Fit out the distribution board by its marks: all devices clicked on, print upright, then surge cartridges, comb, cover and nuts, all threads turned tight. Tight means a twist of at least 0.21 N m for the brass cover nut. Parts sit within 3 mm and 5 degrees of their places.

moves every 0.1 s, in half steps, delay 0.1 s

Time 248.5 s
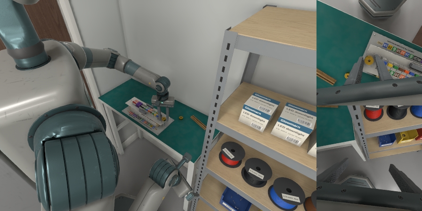C542 R521693340535588533551512415128e449673261 L499708449500600499402500518036e426616484

hold
hold
L501498498500544500477
L501498498500588500500
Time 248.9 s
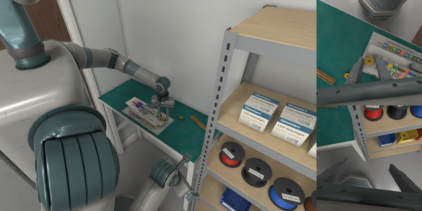C542 R521693340535588533551512415128e449673261 L499708449500600500402500518036e426617484

L498498499500626500500
L498498499500640500500e517470511
L498498499500644500500
L499498497500646500500
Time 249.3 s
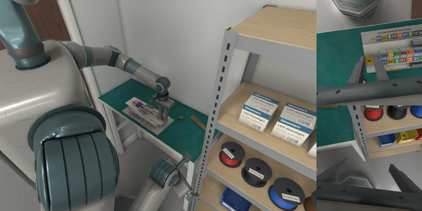C542 R521693340535588533551512415128e449673261 L499708449500600500431500573026e428614485

L501498498500646500500e520466510
L501498498500648500500
L501498498500648500500
L501498496500648500500
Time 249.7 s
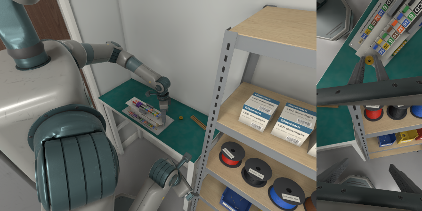C542 R521693340535588533551512415128e449673261 L499708449500600500503500600026e431608487

L500498496500646500500e521468506
L500498496500646500500
L500498496500646500500
L500498496500648500500
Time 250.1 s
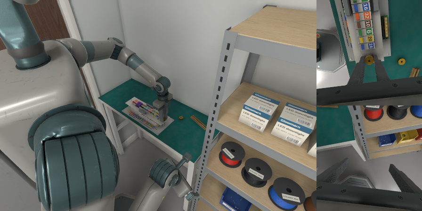C542 R521693340535588533551512415128e449673261 L499708449500600500573500568026e434604488

L500498496500648500500e525468503
L500498494500642500500
L498498493500618500500
L498496493500590500500
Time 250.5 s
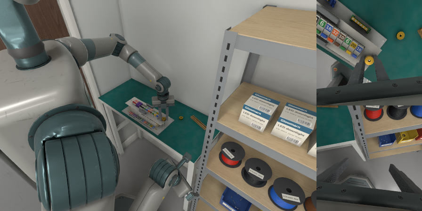C542 R521693340535588533551512415128e449673261 L500708449500600500599500489026e438598489

L498496495500568500500
L498496495500558500500
L498496495500554500500
L497496497500552500500
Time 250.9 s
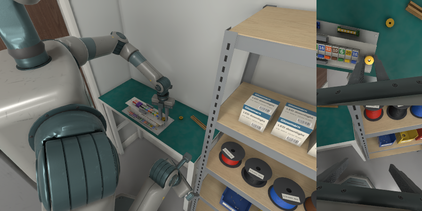C542 R521693340535588533551512415128e449673261 L499708449500600500590500456026e439596489

L499496497500544500500e511488500
L499496497500534500500
L499498497500500500500
hold
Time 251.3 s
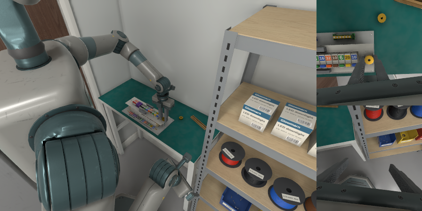C542 R521693340535588533551512415128e449673261 L499708449500600500580500441026e440595489

hold
hold
hold
L499498497500498500510
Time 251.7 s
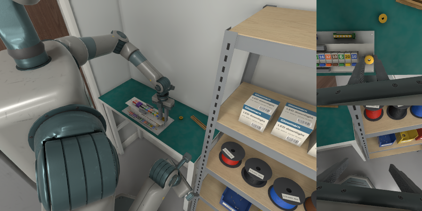C542 R521693340535588533551512415128e449673261 L499708449500600500583500444026e440595489

hold
L499498497500498500500
L498492499
L498484499
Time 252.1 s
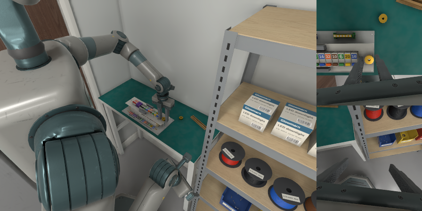C542 R521693340535588533551512415128e449673261 L499708449500600500583500445036e440595489

L500472500500498500500
L504462500500496500500
L519458507500482500500
L540460519500464500500
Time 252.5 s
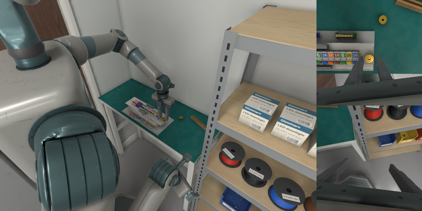C542 R521693340535588533551512415128e449673261 L500704449500600500584500446036e439594489

L570480537500436500500
L598508551500412500500
L613544559500396500500
L618574561502392501507
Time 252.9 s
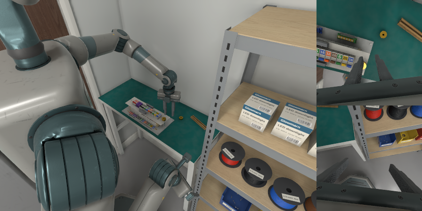C542 R521693340535588533551512415128e449673261 L513703456500600499599500485036e445595487

L602580553502404501500
L579570540503426499500
L548548526503452497500
L525526514501474496500
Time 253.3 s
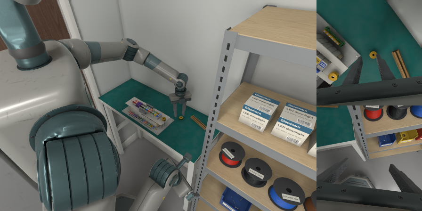C542 R522693340535588533551512415128e449673261 L526714463499600499596501527043e454603480

L509510505
hold
hold
hold
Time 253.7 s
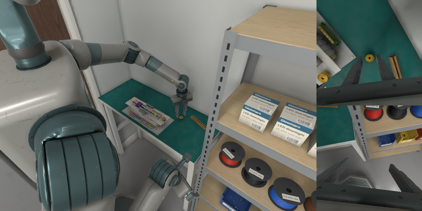C542 R521693340535588533551512415128e449673261 L528716465500600500594500534043e456606478

L501508496502502501500
L501518496502504501500
L502526494
L501528496
L501522496
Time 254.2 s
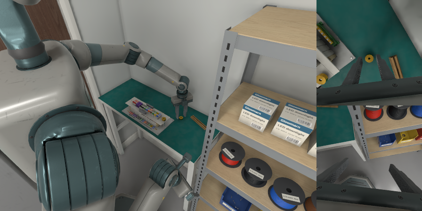C542 R521693340535588533551512415128e449673261 L529719464500600500595500532043e457608476

L499516497
L498510499
hold
hold
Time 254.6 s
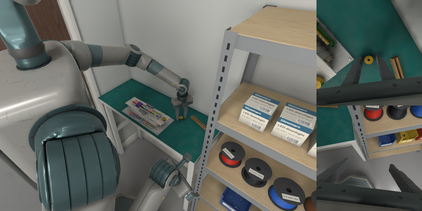C542 R521693340535588533551512415128e449673261 L529722464500600500595500532043e458609475

L498498499500502500471
hold
hold
hold
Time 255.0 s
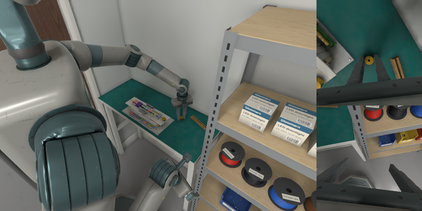C542 R521693340535588533551512415128e449673261 L529722464500600500595500532026e458609475

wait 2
L491488501500488500500
L481478506500474500500
L460458515501450498500e461470535
L440440524500426500500
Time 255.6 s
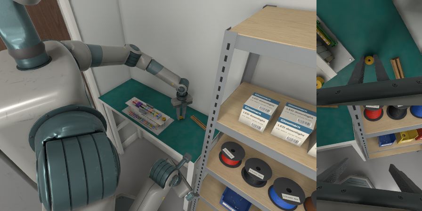C542 R521693340535588533551512415128e449673261 L527721465500600500592500539026e455608478

L420424532500404500500
L410414537498390499500
L404410539498382499500
L402412538500378500500
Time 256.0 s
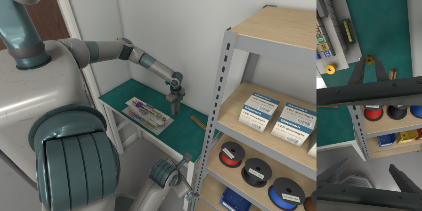C542 R521693340535588533551512415128e448672261 L516710470500600500562499578026e440600487

L402422538499378502500
L404436539499378502500e398462534
L402458538500378500500
L402474538500378500500
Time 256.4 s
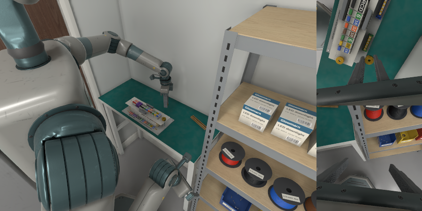C542 R521693340535588533551512415128e449673261 L502699476500600500509500600026e427595492

L402488538500378500500
L402494540500378500500
L404496539500378500500
L402498538500378500500e411484503
